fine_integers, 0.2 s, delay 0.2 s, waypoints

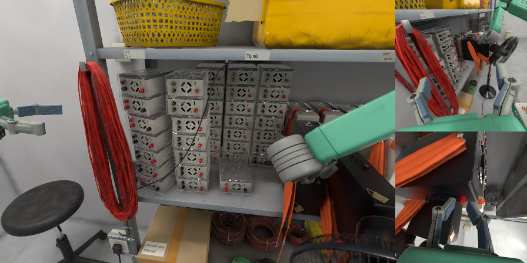R 476 -459 239, 37 -86 -34, -21 -43 88, 26. L 575 182 370, 13 -98 -17, -99 -14 5, 116. Base. Camera 133 -22 517, 88 -21 -42, -23 -97 0
47630,-45884,23869,19506,378,5180,2581,57536,18248,37028,14678,-12204,11820,11597,0,0,0

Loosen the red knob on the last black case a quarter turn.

44978,-40305,26456,19563,379,5234,3979,57527,18275,37035,14667,-12207,11833,11600,-6,-6,-3
